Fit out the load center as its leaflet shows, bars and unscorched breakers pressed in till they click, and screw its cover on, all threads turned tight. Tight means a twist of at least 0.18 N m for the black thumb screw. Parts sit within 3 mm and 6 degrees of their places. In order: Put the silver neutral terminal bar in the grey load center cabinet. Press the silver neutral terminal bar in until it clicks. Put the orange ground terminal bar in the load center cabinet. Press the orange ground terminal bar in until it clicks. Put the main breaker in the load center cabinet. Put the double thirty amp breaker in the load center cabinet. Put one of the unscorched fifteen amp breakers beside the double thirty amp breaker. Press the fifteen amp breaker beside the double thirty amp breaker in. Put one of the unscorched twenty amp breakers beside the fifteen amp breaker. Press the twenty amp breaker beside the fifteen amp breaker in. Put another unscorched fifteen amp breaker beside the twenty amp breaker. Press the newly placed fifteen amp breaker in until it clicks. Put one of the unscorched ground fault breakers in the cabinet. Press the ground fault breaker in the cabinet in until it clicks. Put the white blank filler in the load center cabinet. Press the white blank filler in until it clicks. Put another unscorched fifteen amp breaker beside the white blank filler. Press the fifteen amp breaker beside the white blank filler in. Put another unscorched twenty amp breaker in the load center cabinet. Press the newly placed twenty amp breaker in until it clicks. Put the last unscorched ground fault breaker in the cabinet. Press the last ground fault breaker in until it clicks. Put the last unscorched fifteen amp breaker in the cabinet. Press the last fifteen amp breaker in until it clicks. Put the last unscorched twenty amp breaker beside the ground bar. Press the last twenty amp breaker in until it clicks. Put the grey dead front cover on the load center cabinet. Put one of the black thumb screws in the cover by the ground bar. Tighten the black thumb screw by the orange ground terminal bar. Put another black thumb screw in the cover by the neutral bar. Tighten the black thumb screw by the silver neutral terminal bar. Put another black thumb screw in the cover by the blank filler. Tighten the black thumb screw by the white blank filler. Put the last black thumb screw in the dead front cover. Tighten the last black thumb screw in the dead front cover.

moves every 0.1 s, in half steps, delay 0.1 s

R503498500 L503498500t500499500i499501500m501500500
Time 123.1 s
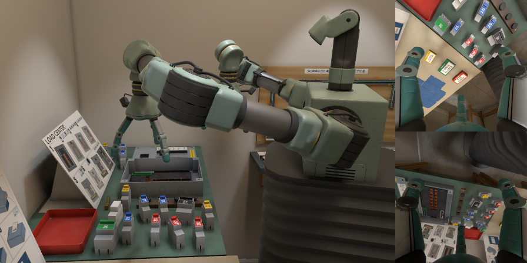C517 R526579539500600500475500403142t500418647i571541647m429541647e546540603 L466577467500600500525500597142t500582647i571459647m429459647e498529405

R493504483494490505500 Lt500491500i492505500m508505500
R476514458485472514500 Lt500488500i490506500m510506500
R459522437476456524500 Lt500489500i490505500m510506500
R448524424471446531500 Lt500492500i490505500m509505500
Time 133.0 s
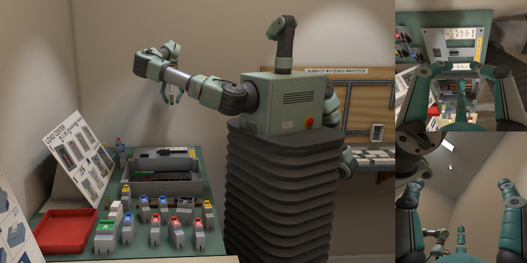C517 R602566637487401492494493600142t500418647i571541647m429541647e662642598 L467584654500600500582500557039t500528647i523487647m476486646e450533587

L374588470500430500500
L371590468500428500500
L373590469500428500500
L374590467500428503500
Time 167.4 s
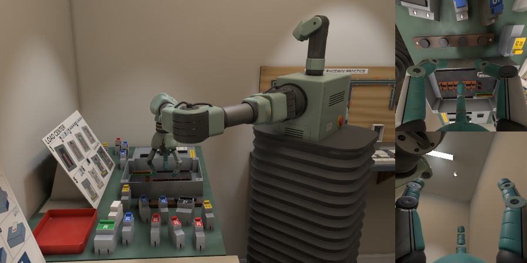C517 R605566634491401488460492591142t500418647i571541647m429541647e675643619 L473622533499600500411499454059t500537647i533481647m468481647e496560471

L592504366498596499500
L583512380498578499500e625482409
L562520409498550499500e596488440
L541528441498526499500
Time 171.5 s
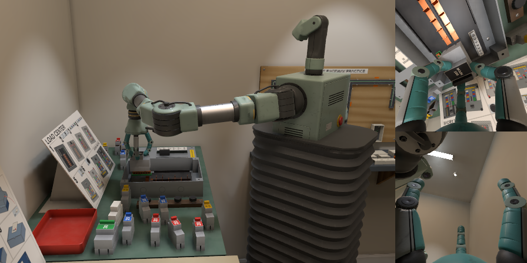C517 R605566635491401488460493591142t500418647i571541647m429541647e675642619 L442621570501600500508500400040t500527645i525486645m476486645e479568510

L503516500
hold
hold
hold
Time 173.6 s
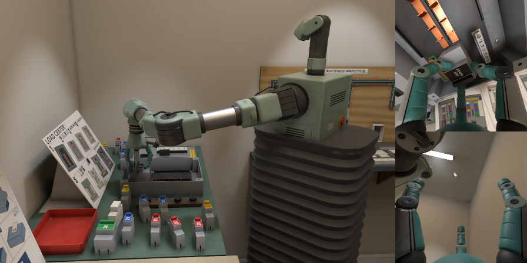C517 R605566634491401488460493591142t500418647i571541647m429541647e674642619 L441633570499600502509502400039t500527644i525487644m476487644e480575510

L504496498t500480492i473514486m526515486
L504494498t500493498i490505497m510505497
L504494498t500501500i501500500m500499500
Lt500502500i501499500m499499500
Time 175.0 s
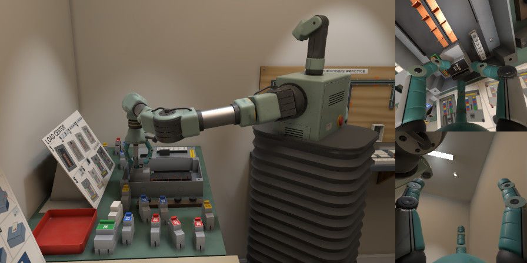C517 R605566634491401488460493591142t500418647i571541647m429541647e675642619 L441625566500600501506501400047t500530644i529485645m472485645e480570506

L497462368500550500500t500505502i502497501m496497501
L495482344500570500500t500504502i502498501m497498501
L495492337498580499500t500503501i502498501m498498501
L495496337497584500500
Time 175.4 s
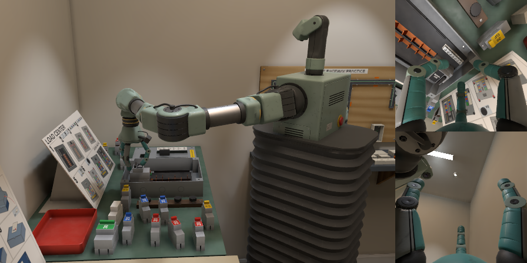C517 R605566634491401488460492591142t500418647i571541647m429541647e675642619 L440620546500600501477501403055t500535646i531483646m469482646e484566493

L495496337499586502500
L495496337499588502500
L495496337499588502500
L495496337497588500500
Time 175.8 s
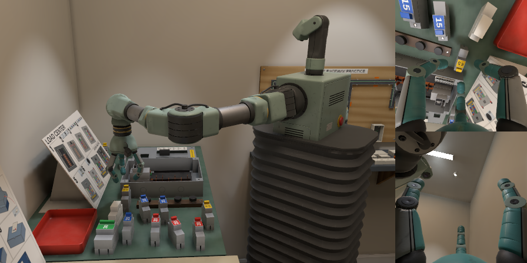C517 R605566634491401488460493591142t500418647i571541647m429541647e675642619 L439620518500600501433500426057t500536646i532482646m469482646e493562475

L496498336497588500500
L495498337499586502500
L496500338499584502500
L496510350499570502500
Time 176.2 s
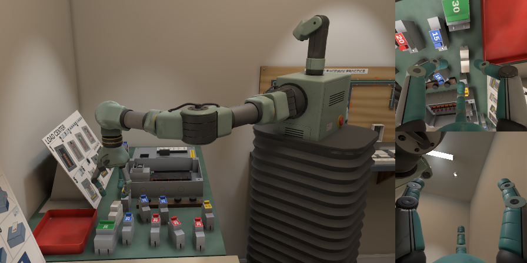C517 R605566634491401488460492591142t500418647i571541647m429541647e675642619 L437621490500600500405500468057t500536646i532482646m469482646e502559465

L496520370499554502500
L497532407499532502500
L500534444499518502500
L501526474
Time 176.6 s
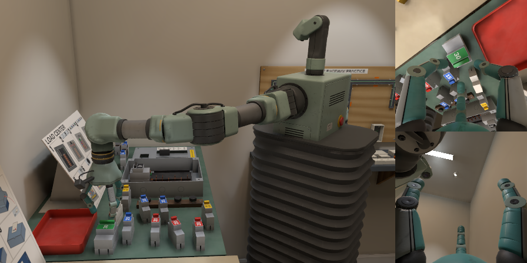C517 R605566634491401488460492591142t500418647i571541647m429541647e674642619 L436625469500600501400500497057t500536646i532482646m469482646e506558460

hold
hold
hold
hold
hold
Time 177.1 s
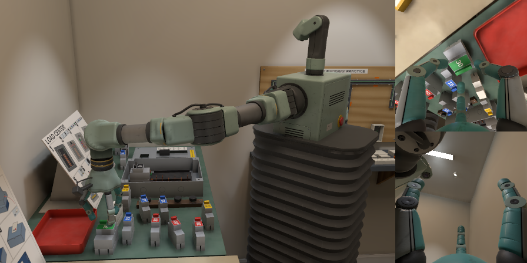C517 R605566634491401488460493591142t500418647i571541647m429541647e674642619 L436628467499600500400499499057t500536646i532482646m469482646e506558460

hold
L503496502
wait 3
L503518500501500498500
L503538500
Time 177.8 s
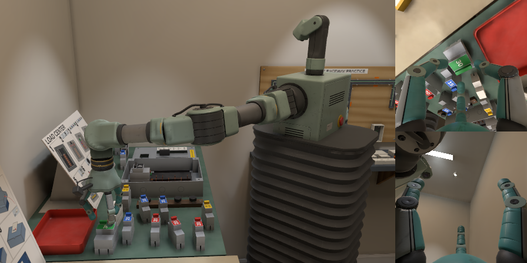C517 R605566634491401488460493591142t500418647i571541647m429541647e674642619 L436628468499600500400499499057t500536646i532482646m469482646e506558460

L502546501500500497500
L502536501t500497500i497502500m503502500
L503520502t500489500i490506500m510506500
Lt500489500m510506500
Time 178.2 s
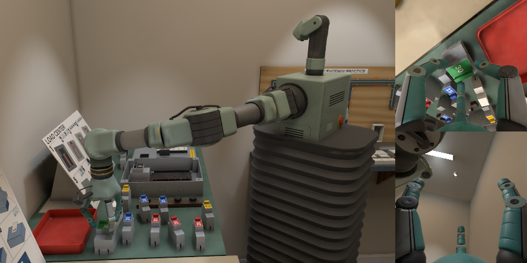C517 R605566634491401488460493591142t500418647i571541647m429541647e674642619 L436634468501600500400501499056t500536646i531482646m469482646e504560462

Lt500498500i499501500m501501500
Lt500491496i486508494m513508494
Lt500479490i472516484m528515484
L503494500t500471484i463520475m536520475
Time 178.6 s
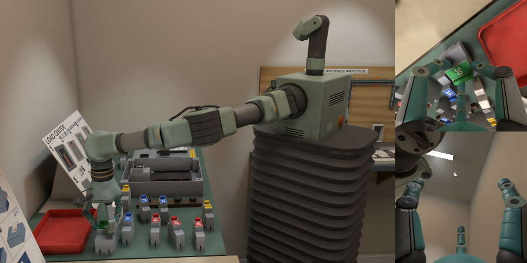C517 R605566634491401488460493591142t500418647i571541647m429541647e675642619 L436636468501600500400501499042t500529646i526486646m475486646e504560462

L503478500t500472485i465519476m535519476
L503456500t500474486i465519477m534519477
L502422501t500475487
L504394505
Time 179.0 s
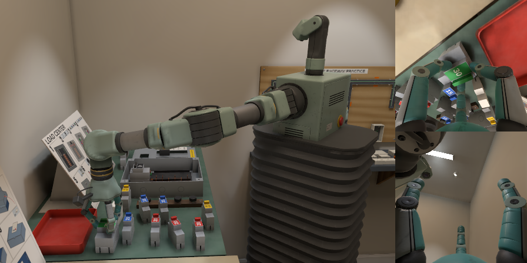C517 R605566634491401488460493591142t500418647i571541647m429541647e675642619 L436633467501600500400501499039t500527644i525486645m476486645e505559462

L509374521500510500500
L516372543500526500500
L525400579500562500500
L534436607500596500500
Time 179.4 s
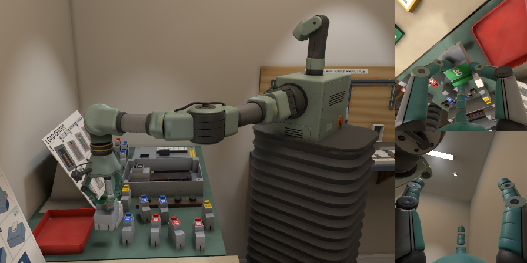C517 R605566634491401488460493591142t500418647i571541647m429541647e675642619 L437615470500600500400500504039t500527644i525486645m476486645e507557460

L539468625500620500500
L542486628500630500500t500475488m535518478
L542494628501634498500
L542496625501636498500
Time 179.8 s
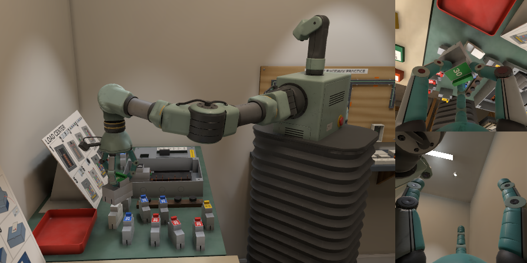C517 R605566634491401488460493591142t500418647i571541647m429541647e674642619 L442607490500600499421500562039t500527644i525486645m476486645e506556461

L542496625503636500500
L542496625503636500500
Re496500502 L542494625502636501500i464518476m535518477e459510544
L540494624500636500500e454508551
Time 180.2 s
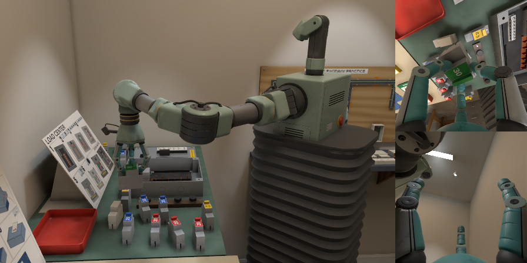C517 R605566634491401488460493591142t500418647i571541647m429541647e674642619 L450607514500600500499500600039t500527644i525486645m476486645e500559467

L539494625500636500500e451506559
L539496625500636500500e449506565
L541496626501636498500e449504572
L542498628501632498500
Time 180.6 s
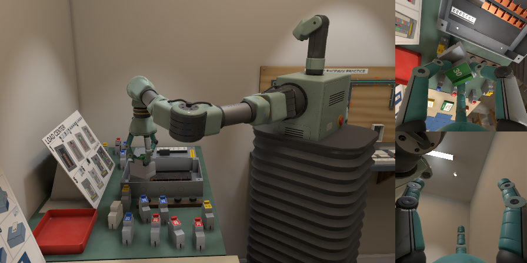C517 R605566634491401488460493591142t500418647i571541647m429541647e675642619 L455607532500600499564500577039t500526644i525486645m476486645e493560475

L544510632501612498500
L542530628502588501500
L531564591502554501500
L518590547
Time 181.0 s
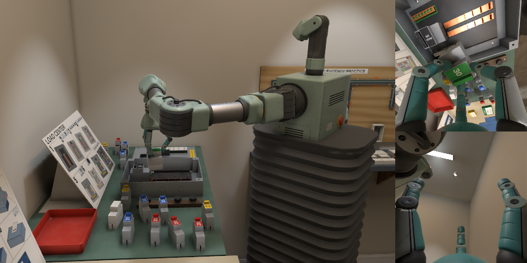C517 R605566634491401488460493591142t500418647i571541647m429541647e675642619 L463611557500600500599500514039t500526644i525486645m476486645e484562492

L508590513
L504570501
L503538500
hold
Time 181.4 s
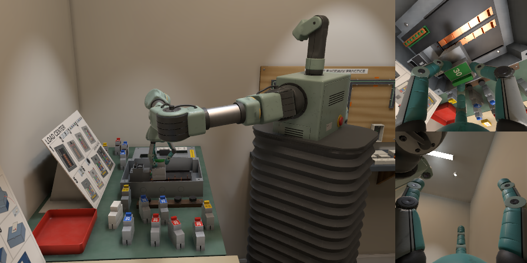C517 R605566634491401488460492591142t500418647i571541647m429541647e675642619 L464625560500600500600500508039t500526644i525486645m476486645e484568493

hold
L503496500
hold
hold
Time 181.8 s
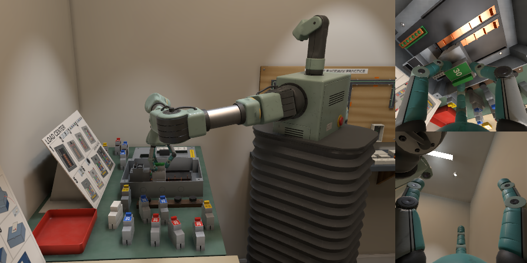C517 R605566634491401488460493591142t500418647i571541647m429541647e675642619 L464627560500600500600500508039t500526644i525486645m476486645e484568493

hold
L504498498500500503500
L502502497499502504500t500476488i463517476m536517477
L502508497
